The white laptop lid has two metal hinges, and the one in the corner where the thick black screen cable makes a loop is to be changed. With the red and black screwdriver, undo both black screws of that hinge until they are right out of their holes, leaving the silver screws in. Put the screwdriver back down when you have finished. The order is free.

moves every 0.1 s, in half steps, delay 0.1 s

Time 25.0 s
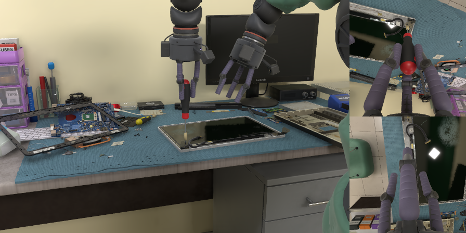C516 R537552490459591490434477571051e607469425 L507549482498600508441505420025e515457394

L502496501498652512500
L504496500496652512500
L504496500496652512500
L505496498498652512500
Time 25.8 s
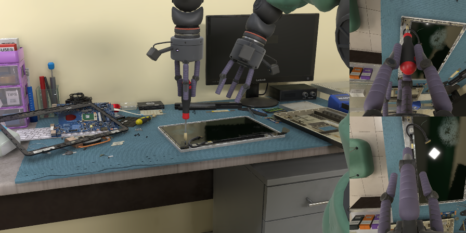C516 R537552490459591490434477571051e607469425 L508548482498600508426493567025e515457395

L503498495498652512500
L503496495498650512500
L502496496498650512500
L500498496498652512500
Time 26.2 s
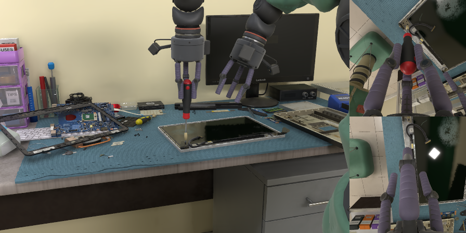C516 R537552490459591490434477571051e607469425 L508548482498600508501492600025e515456395

L500500496496652512500
L500500496496652512500
L500498496497644510500
L500498496498606508500
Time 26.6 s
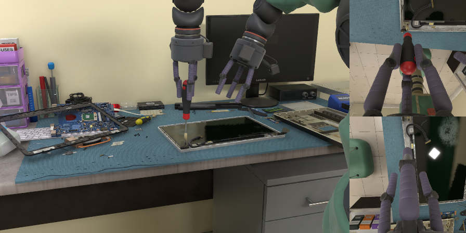C516 R537552490459591490434477571051e607469425 L508549481498600507575497566025e515456395

L502496496500560504500
L502498496
hold
hold
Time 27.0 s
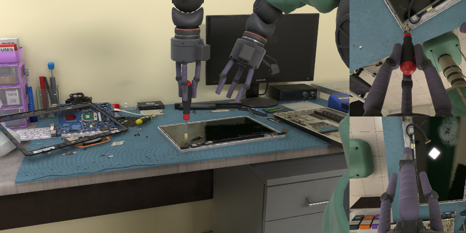C516 R537552490459591490434477571051e607469425 L508549481498600508597500526025e515455395

hold
L501498498
L503502499
L503508499
L503514499500494500500
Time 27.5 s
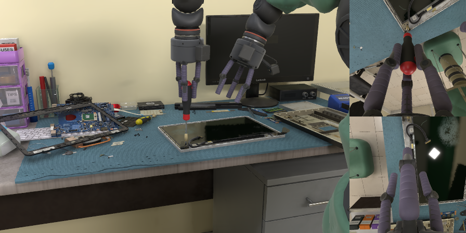C516 R537552490459591490434477571051e607469425 L508549481498600508597500525025e515456395

L501512498502454496500
L503510499502408492500
L502510501503370490500
L502510501501352489500
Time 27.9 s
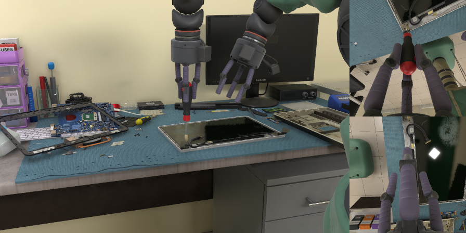C516 R537552490459591490434477571051e607469425 L508550481498600508590498544025e515456395

L502510501501346489500
L500510500503344490500
L500510500503344490500
L498510499504344488500
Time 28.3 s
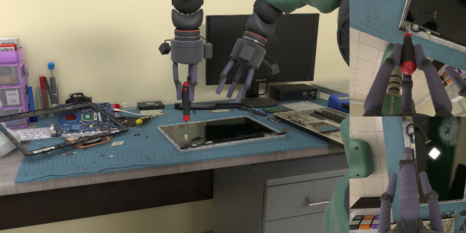C516 R537552490459591490434477571051e607469425 L508550482498600507529493595025e515458396

L498510499504344488500
L499510497504344488500
L499510497502342488500
L499510497502342488500
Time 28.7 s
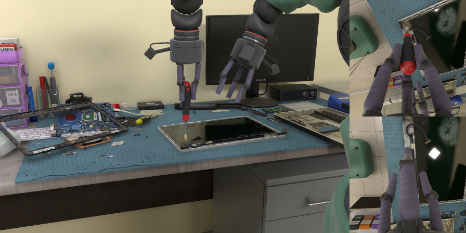C516 R537552490459591490434477571051e607469425 L507550482498600508447493585025e515458395

L499510497502342488500
L500510496504344488500
L500510496503344490500
L501510494504344488500
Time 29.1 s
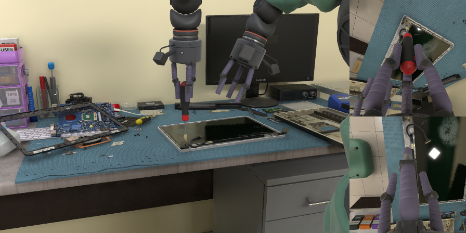C516 R537552490459591490434477571051e607469425 L507550482499600507401497515025e515459395

L500510496502344488500
L501512494504342488500
L501512494504342488500e497504505
L503512495503342490500
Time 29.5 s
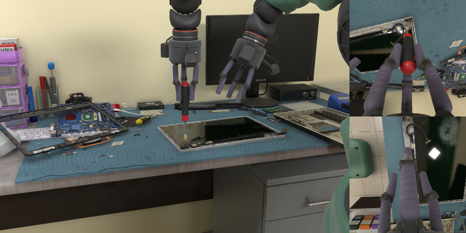C516 R537552490459591490434477571051e607469425 L507550482499600508424504435025e515459395

L503512495501344489500
L505512496501344489500
L506512494502344488500
L506510494503350490500
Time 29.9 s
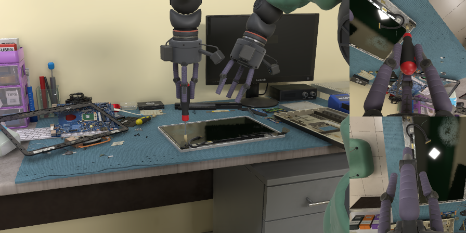C516 R537552490459591490434477571051e607469425 L507550481499600508500508400025e515458395

L506500494502390492500
L505490496500444496500
L502486496499520502500
L500486496499584506500
